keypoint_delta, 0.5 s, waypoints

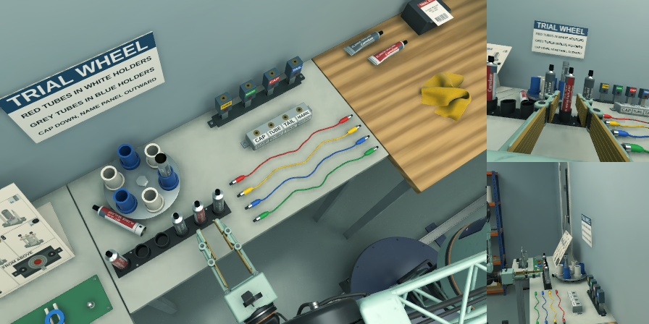R -48 1127 264, -53 0 85, 85 0 53, 44. Base. Camera 2099, 3 92 39, 100 -4 0

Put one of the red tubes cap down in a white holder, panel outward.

R468514549 B500500500
